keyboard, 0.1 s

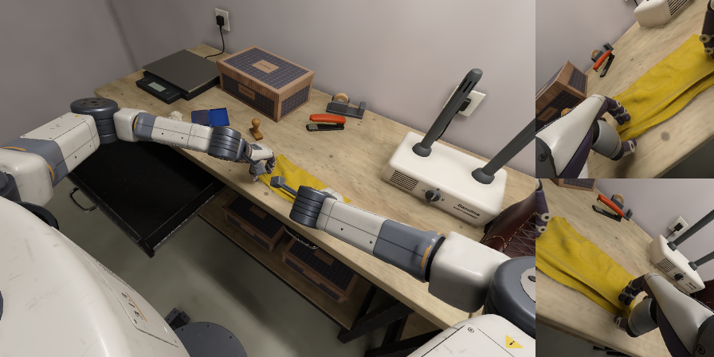R 163 592 361, 4 100 4, 66 -6 75, 26, tips 15 26 124, 24 67 125, 6 67 125, -10 41 66, -22 39 59. L 0 593 511, 4 100 4, -69 6 -72, 34, tips 15 -23 124, 24 -71 125, 6 -72 125, -10 -40 66, -21 -39 60. Base. Camera 1510, 2 77 64, 100 -3 0

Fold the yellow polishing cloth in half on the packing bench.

R> a1 r1 s1 x8 thumb 0 1 0 index 0 -1 0 middle 0 -1 0 L> a1 s1 x8 index 0 1 0 middle 0 1 0
